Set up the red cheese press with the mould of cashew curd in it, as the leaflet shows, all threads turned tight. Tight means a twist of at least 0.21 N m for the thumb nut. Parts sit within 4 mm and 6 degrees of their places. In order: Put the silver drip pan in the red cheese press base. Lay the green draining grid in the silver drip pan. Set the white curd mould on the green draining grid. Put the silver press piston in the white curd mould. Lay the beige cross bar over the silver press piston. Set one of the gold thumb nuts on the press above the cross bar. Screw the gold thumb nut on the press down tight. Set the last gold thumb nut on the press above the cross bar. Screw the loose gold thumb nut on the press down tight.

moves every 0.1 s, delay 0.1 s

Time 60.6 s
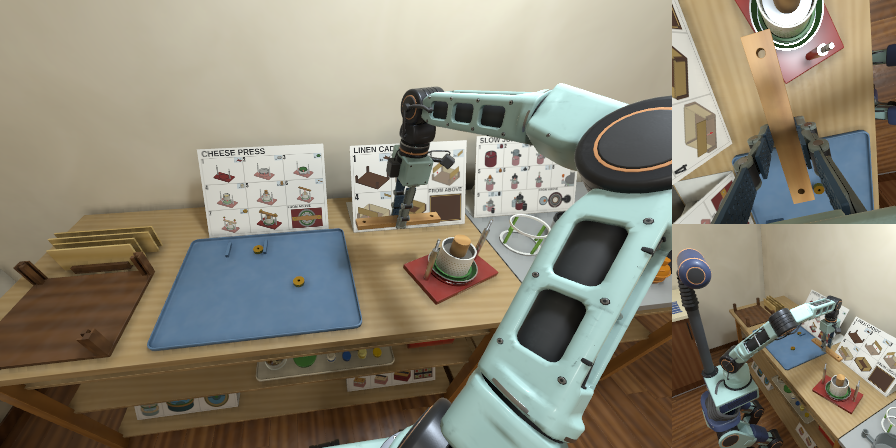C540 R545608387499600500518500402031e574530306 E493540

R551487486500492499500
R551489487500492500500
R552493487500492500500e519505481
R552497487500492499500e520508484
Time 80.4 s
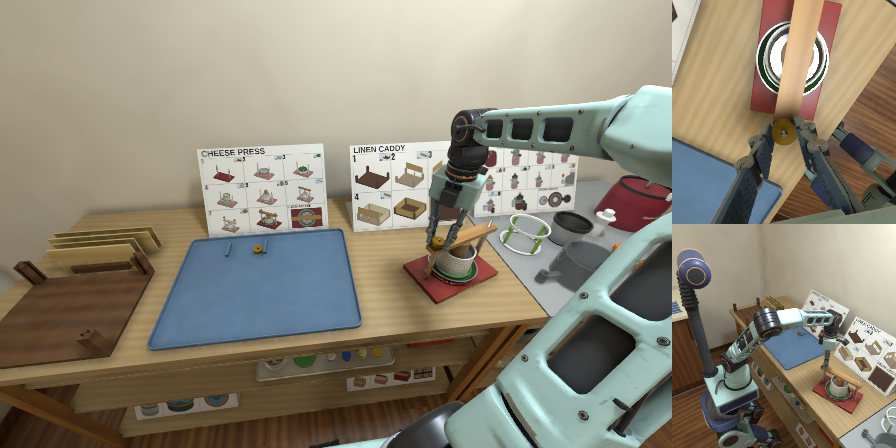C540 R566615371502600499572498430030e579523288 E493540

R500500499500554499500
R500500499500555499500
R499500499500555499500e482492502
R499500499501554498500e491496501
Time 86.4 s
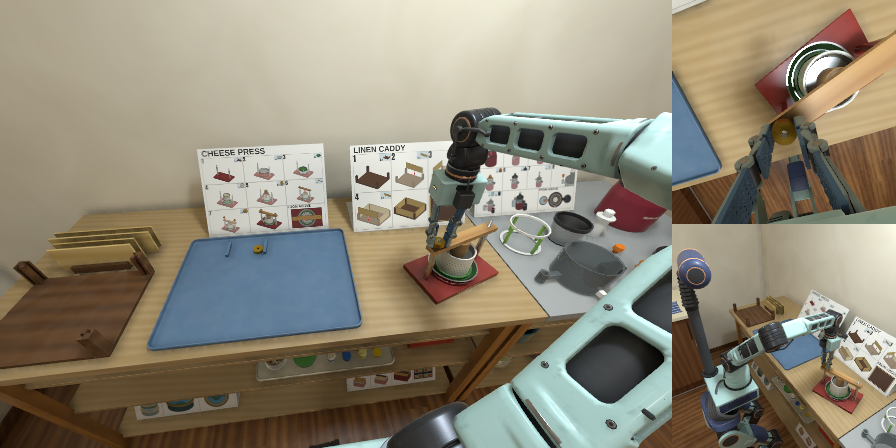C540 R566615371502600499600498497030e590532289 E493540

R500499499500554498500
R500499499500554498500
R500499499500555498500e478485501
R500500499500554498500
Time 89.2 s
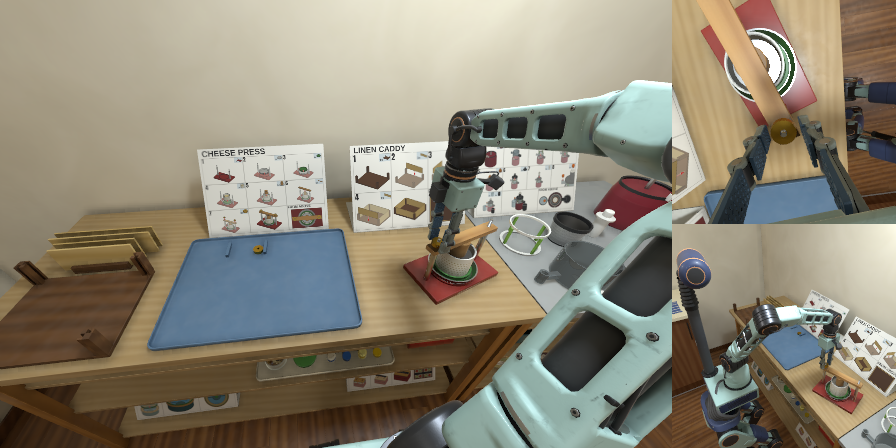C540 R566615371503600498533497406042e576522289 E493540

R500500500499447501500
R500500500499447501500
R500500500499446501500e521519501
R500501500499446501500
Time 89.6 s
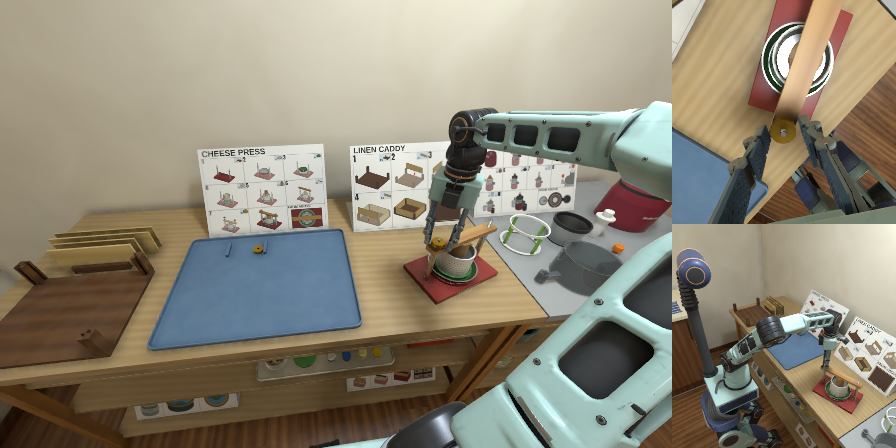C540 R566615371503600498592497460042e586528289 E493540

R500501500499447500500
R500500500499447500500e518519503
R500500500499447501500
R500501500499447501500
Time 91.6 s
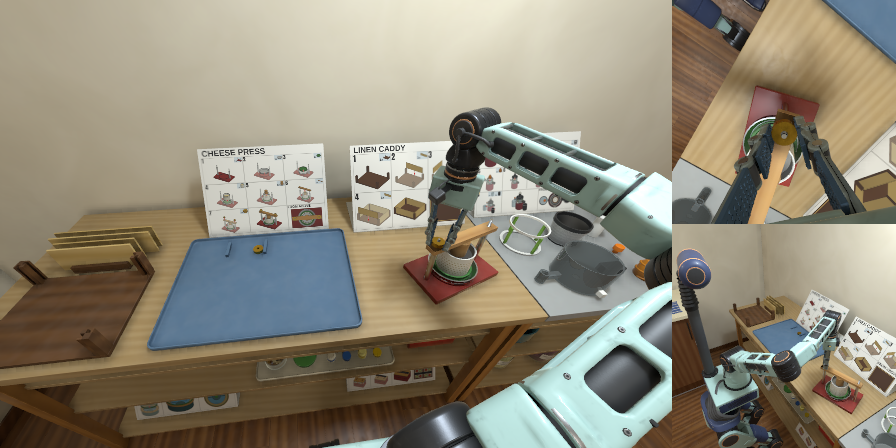C540 R566615371502600499421503561030e605557295 E493540

R501499500501555499490
R501499500501556499500e490480495
R501499499500556499500
R501499499500555499500
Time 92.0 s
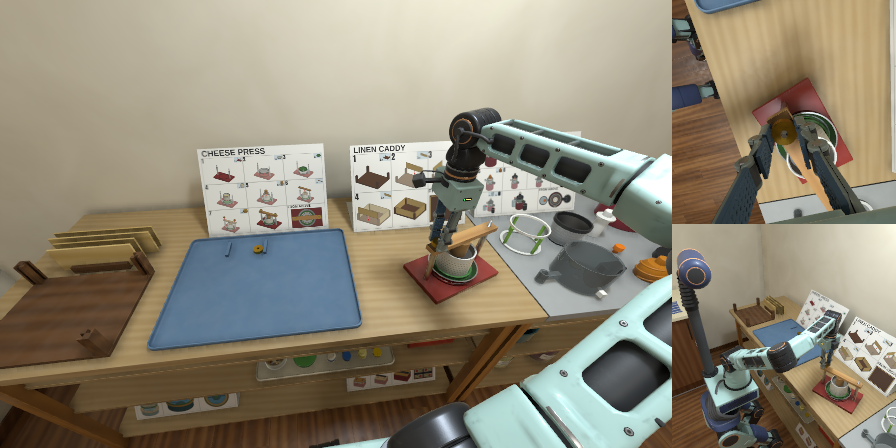C540 R566615371502600499493502600030e601548293 E493540

R501499499501555498500
R501499499501555498500e486479496
R501499499501555499500
R501499499501555499500
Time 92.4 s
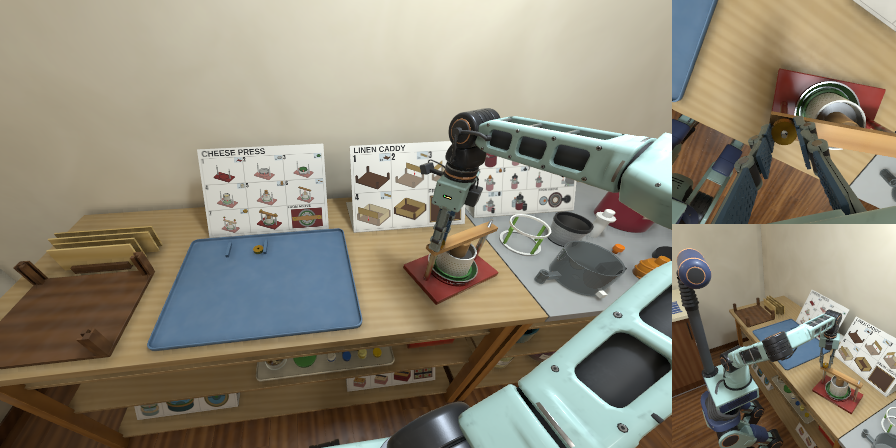C540 R566615371502600498569500572030e596540291 E493540

R501499498501555498500
R501499498501555498500
R501499498501555498500
R500499499500556498500
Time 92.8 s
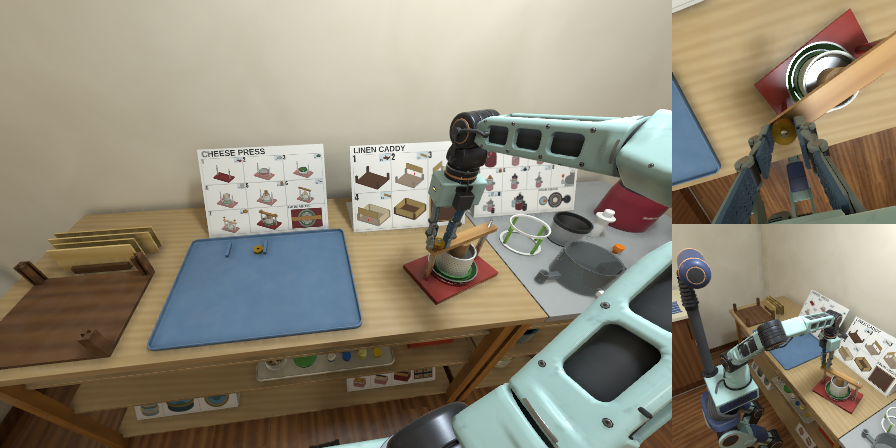C540 R566615371502600499600498497030e588531289 E493540

R500499499500556498500e479485500
R500499499500555498500
R500499499500554498500
R500499499500554498500
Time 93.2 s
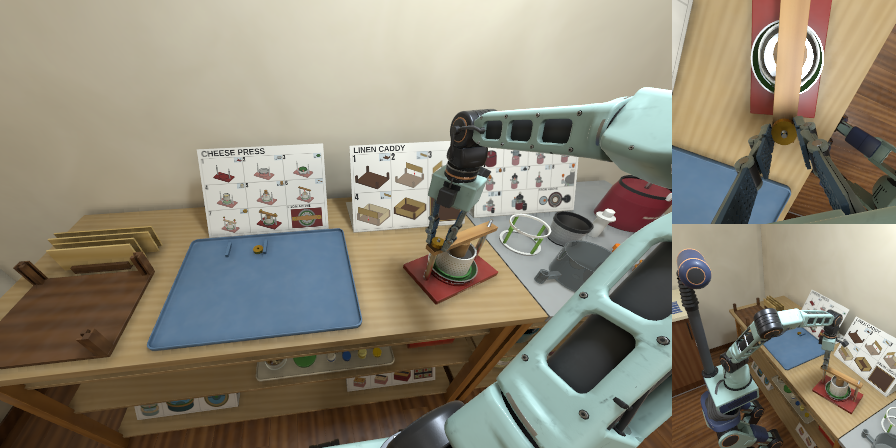C540 R566615371502600499565498424030e579524289 E493540

R500499499501555498500
R500499499501555498500
R500499499501555499500e486493502
R500499499501555499500e495498501
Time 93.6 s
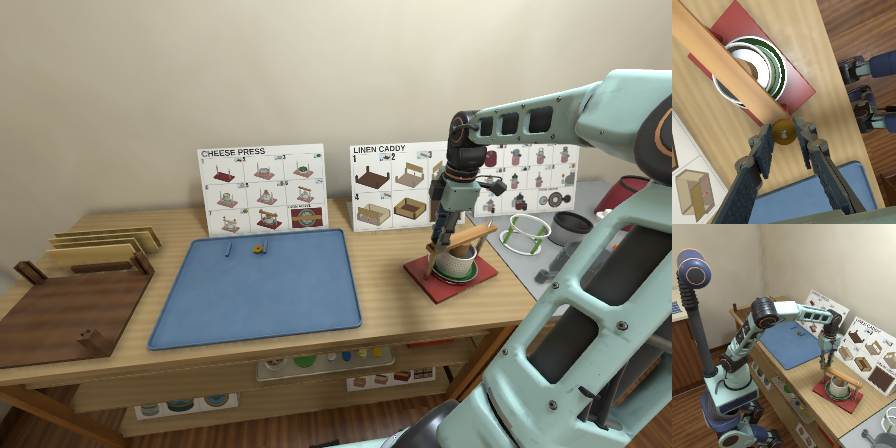C540 R566615371503600499487499401030e570518289 E493540

R500500500501555499500
R500500500501554499500
R500500500502554499500
R500500500502551498500
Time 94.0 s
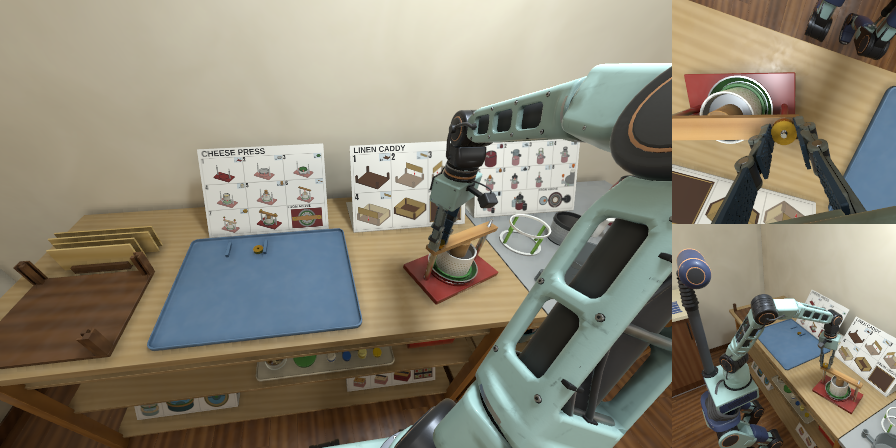C540 R566615371502600498417500444030e565517290 E493540

R500500500501531498500
R501500500500511499500
hold
hold
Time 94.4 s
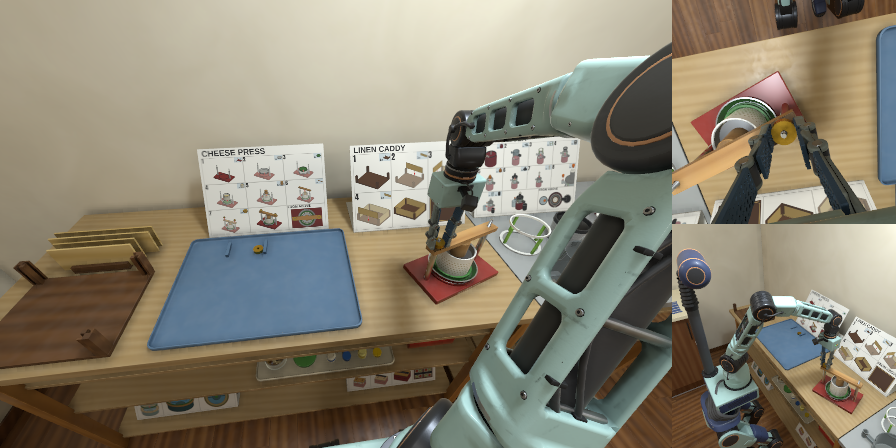C540 R566615371502600498402502479030e561515291 E493540

R501500500500498499512e503500498
R501500500500493499500
R501500500500475500500
R499500500499456500500
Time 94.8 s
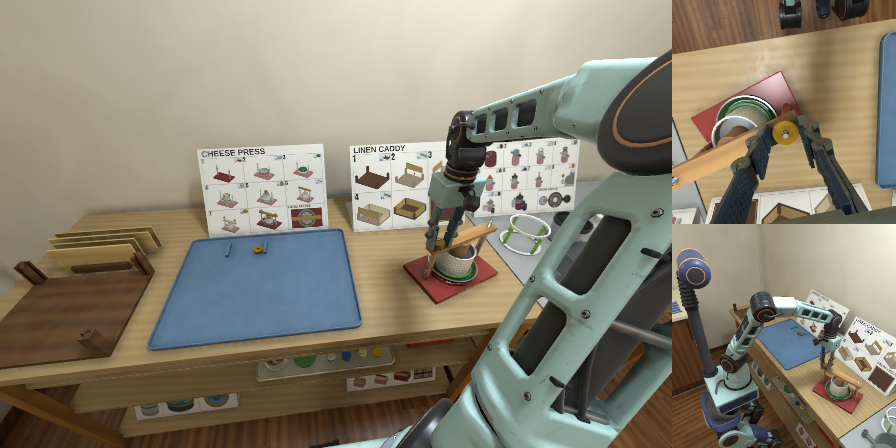C540 R566615371503600498405502470041e562515291 E493540

R499500500499448500500
R499500500499447501500e525510496
R500499499499447501500
R501499500499447501500e524512497
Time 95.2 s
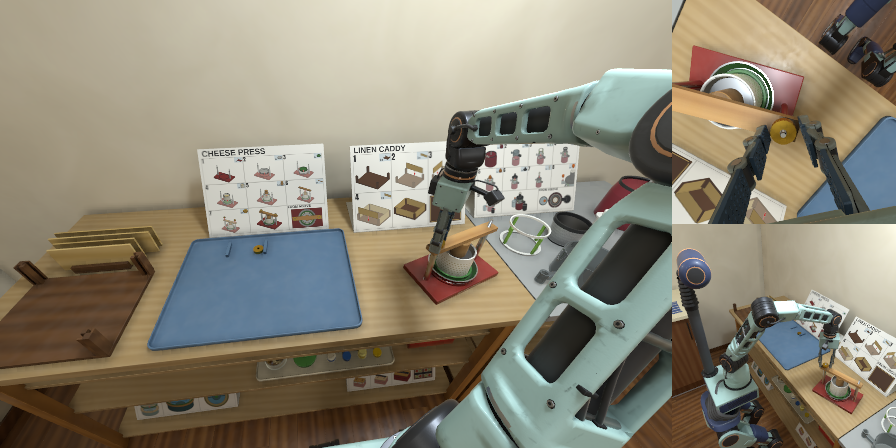C540 R566615371503600498453500412042e569518290 E493540

R499500500499446500500
R500501500499447501500
R500500500499447501500e521515500
R500500500499447500500
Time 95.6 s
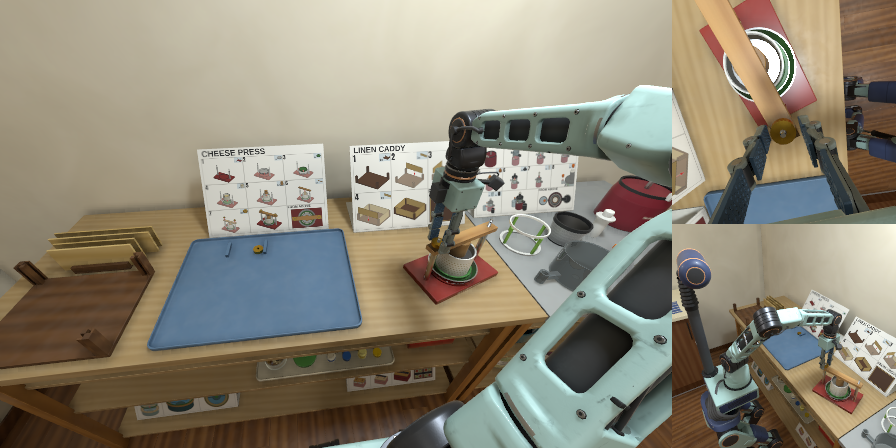C540 R566615371503600498533498406042e578523289 E493540

R500500500499447500500
R500500500499448501500e521518502
R500501500499447501500
R500501500499447501500
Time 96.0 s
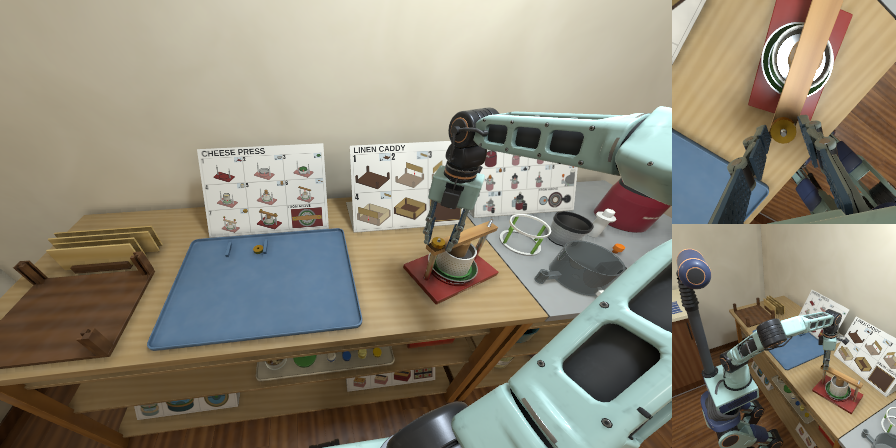C540 R566615371503600499591497459042e587530289 E493540

R499500500499447500500
R500500500499447500500
R500500500498447501500
R500501500498448501500
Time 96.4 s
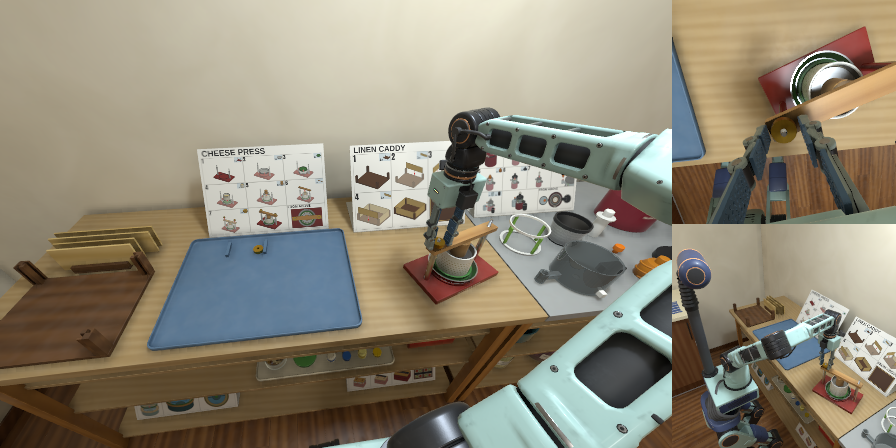C540 R566615371503600499592498538042e595538290 E493540

R500501500499447500500
R500500499500447500500
R500500500499448501500
R500500500498447501500
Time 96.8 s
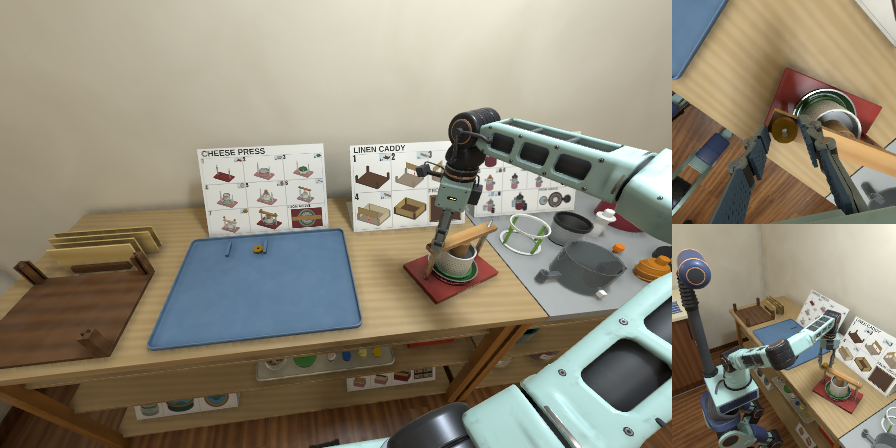C540 R566615371503600499536500593042e600546292 E493540

R500501500499447501500e510521507
R500501500499447501500
R500501500499447500500
R499500500499447500500
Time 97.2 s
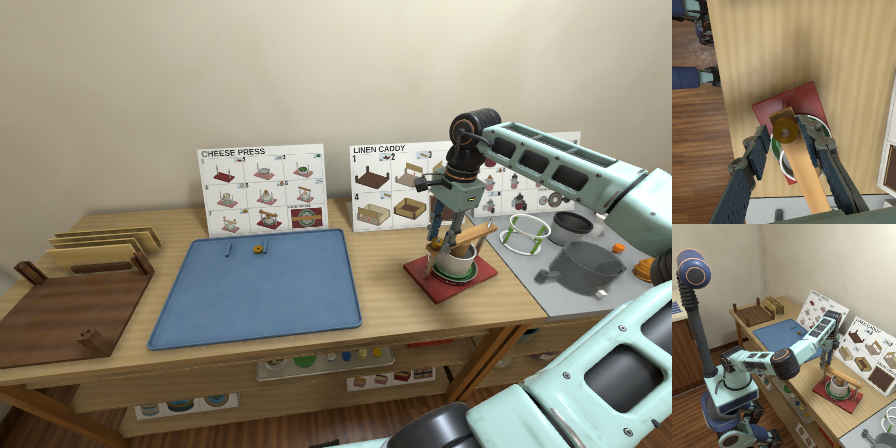C540 R566615371503600498457503590042e604555295 E493540

R500500499499447501500
R500500500499450501482
R500500500499464500500
R500500500500483500500e497492498
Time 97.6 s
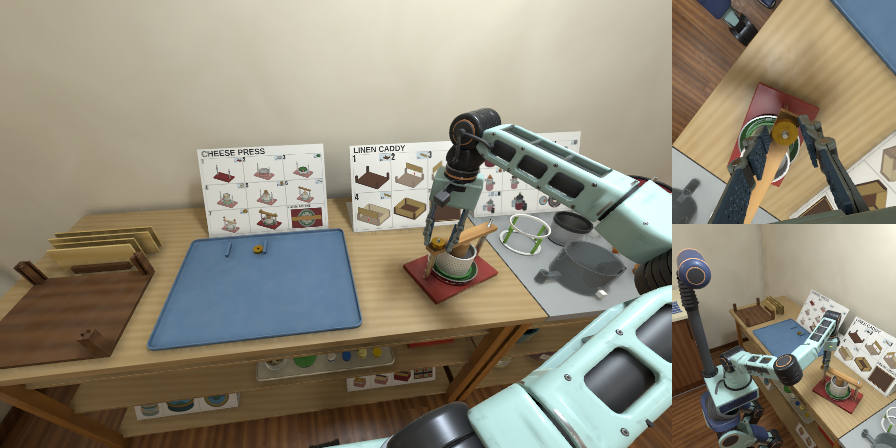C540 R566615371503600498407503536042e606561297 E493540

R500500500500513500500e493478493
R500499500501539499500
R500500500501550499500
R500500500501551500500
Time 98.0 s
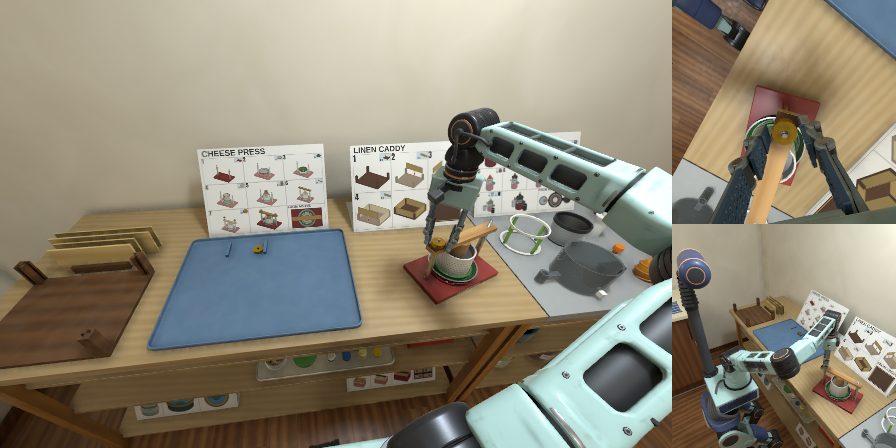C540 R566615371504600498422504562037e604554295 E493540

R501500500501552500500
R502500500501552499500
R502500500501552499500e490482495
R502499499501552499500
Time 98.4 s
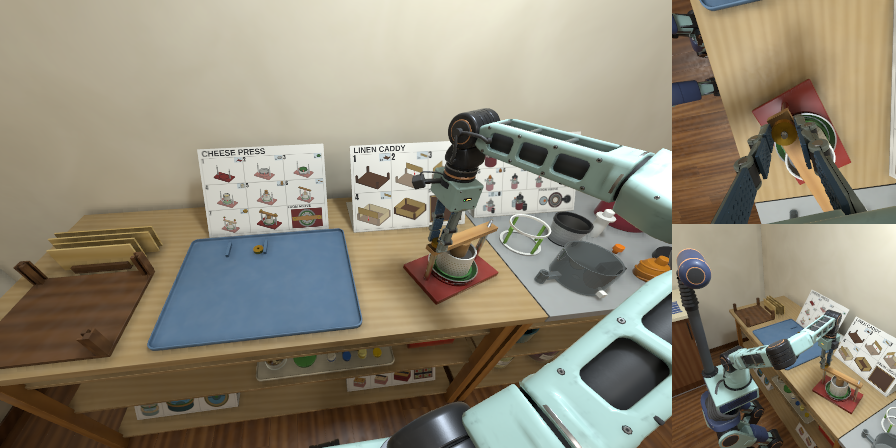C540 R566615371503600498488502599031e600546292 E493540

R502499499501552499490
R502499499501552498500e488483496
R502499498501551498500e490487497
R502499498501551499500
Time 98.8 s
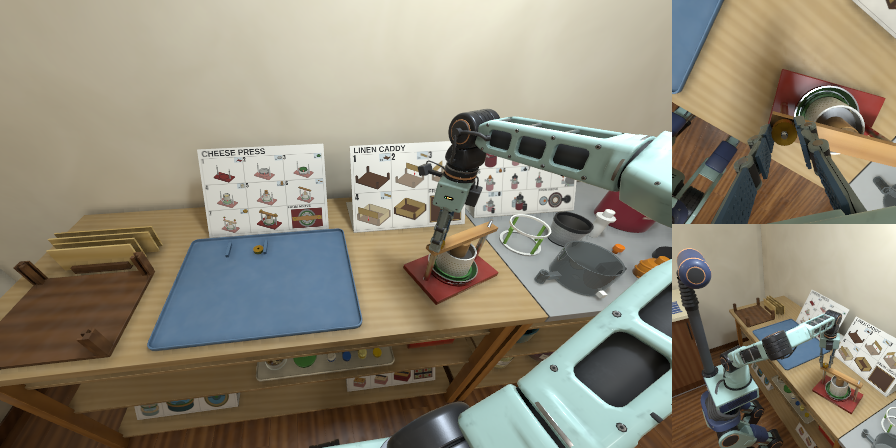C540 R566616371502600498563500578031e595539291 E493540

R502499498501552499500
R501499498500553498500
R501499498500551498500
R501499498500552498500
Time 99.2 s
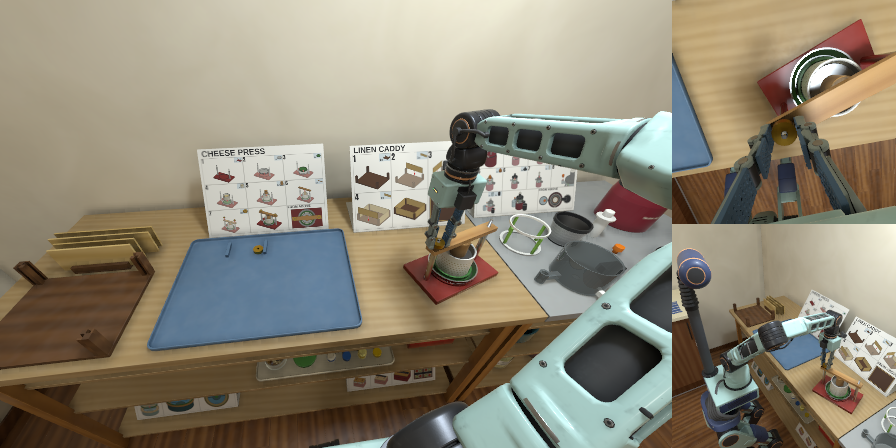C540 R566616372502600499599498510031e589531289 E493540

R500499498500552498500e480484499
R500499498500552498500
R500499498500551498500
R500499498500552498500
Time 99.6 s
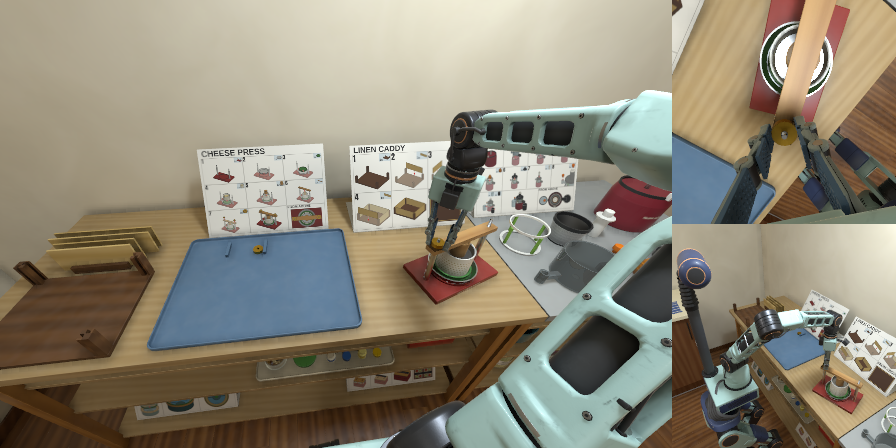C540 R566616372502600499577498436031e581524289 E493540

R499499498500552499500
R499499498500552499500
R499499499500551499500e484493503
R499499499500551499500
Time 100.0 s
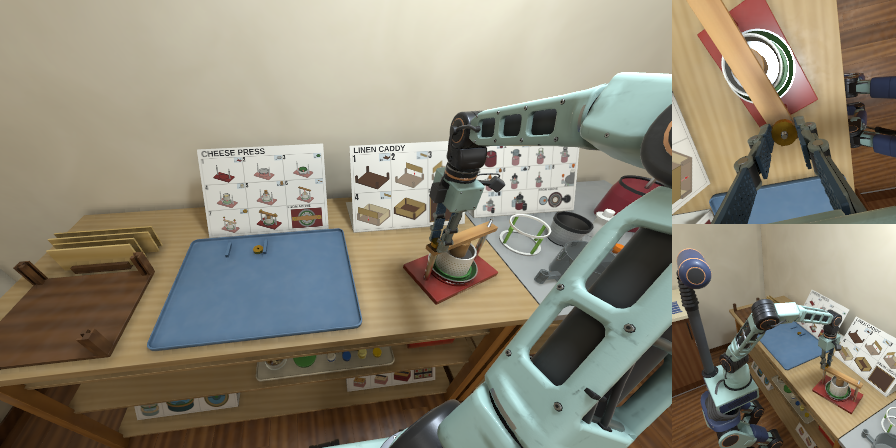C540 R566615371503600499509499400031e571519289 E493540

R500499500501552499500e495498501
R500499499501549499500e500500500
R501499499501531500500
R499500500
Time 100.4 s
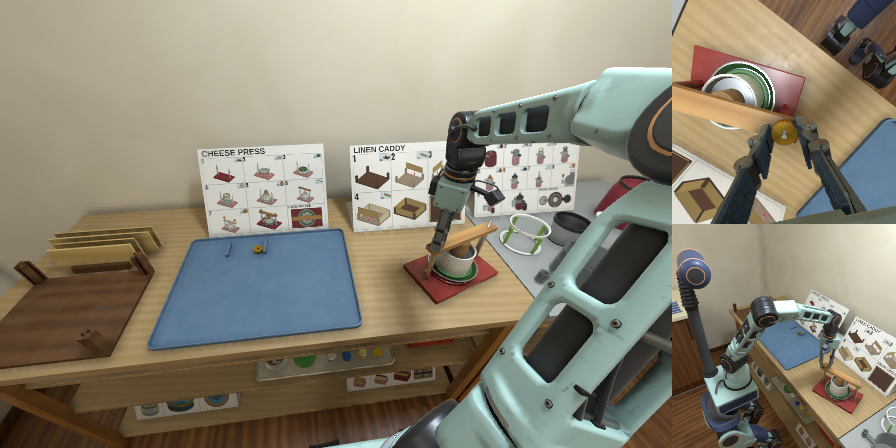C540 R566615371503600499442501419031e568518289 E493540

hold
hold
R499500500500501500513
hold
hold
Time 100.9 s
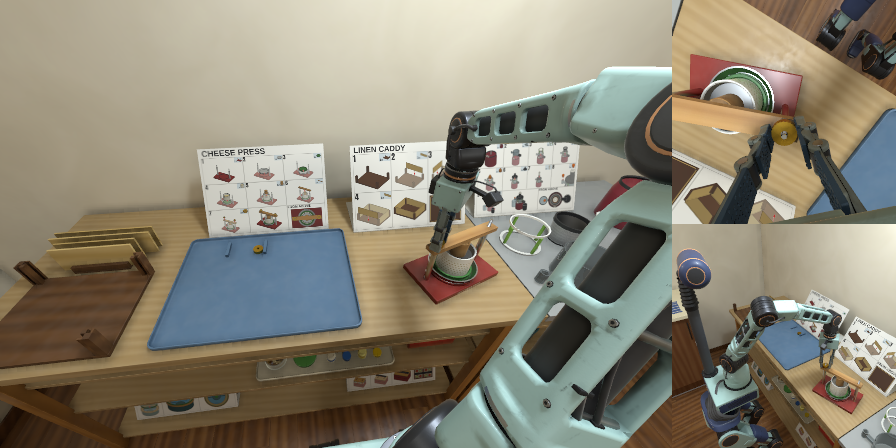C540 R566615371503600499438501422032e568517290 E493540

R501500500
hold
hold
hold
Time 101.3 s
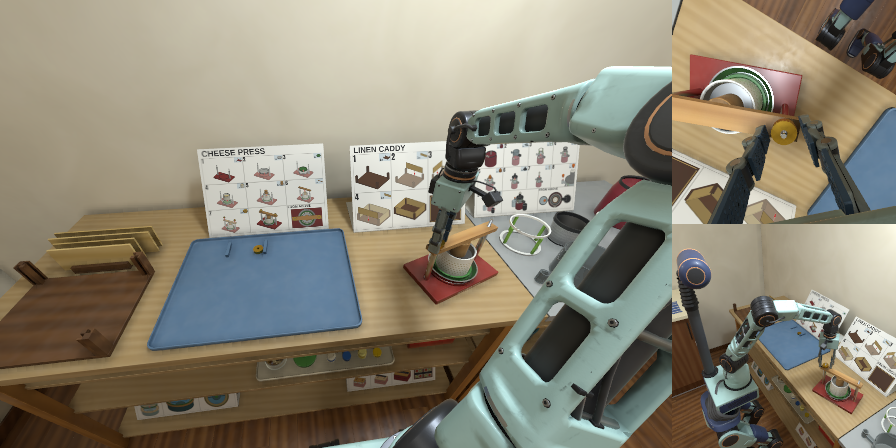C540 R566615371503600499438501422044e568517290 E493540

R499486501500498500500
R495473503500497500500e500498496
R481470509500495501500e503502503
R467475516499492501500e499504513
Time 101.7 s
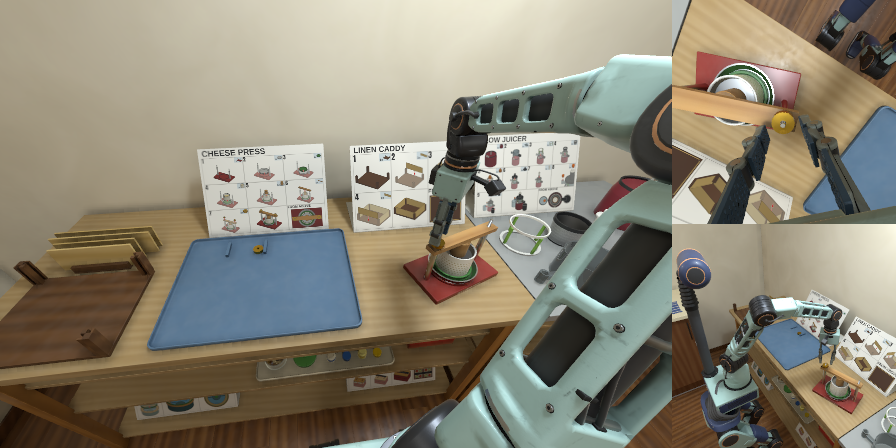C540 R564608372503600499440501420044e567517289 E493540

R454484519499490500500e493505520
R448493518500490500500
R447500516500490501500
R447505514500490501500
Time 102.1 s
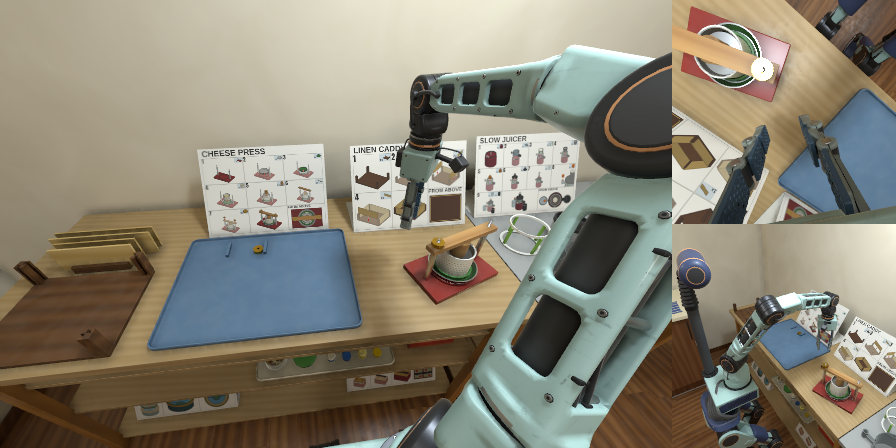C540 R544602380503600498453500412044e565519296 E493540

R447508513500490501500
R447510512500490501500
R446512511501490501500e486514527
R448514510501490501500
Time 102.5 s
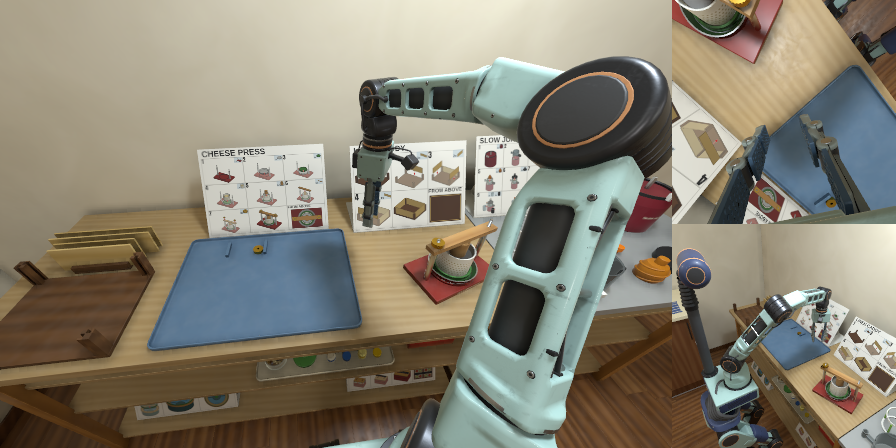C540 R520605385502600498467499406044e558523308 E493540

R448515510500490501500
R447517510500490501503
R448518509501490501500
R449518509501490501500
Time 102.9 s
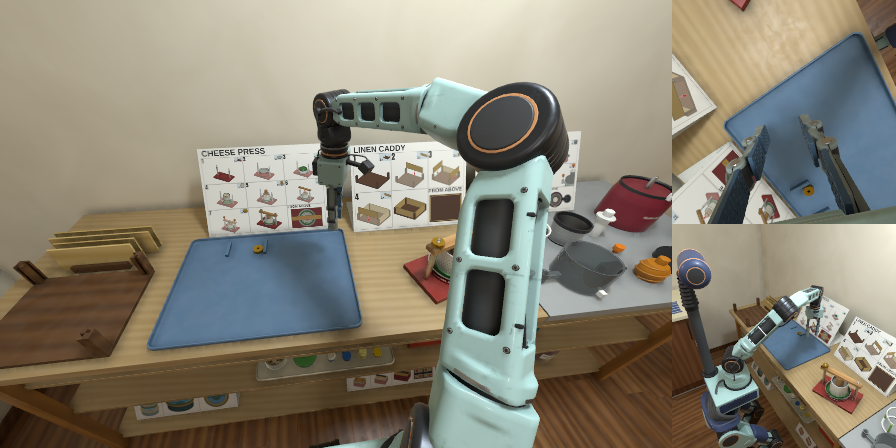C540 R497612389502600498482499402046e549530320 E493540

R449519510501490500500
R449520510501489500500
R450520510501489501500
R450521511501490501500
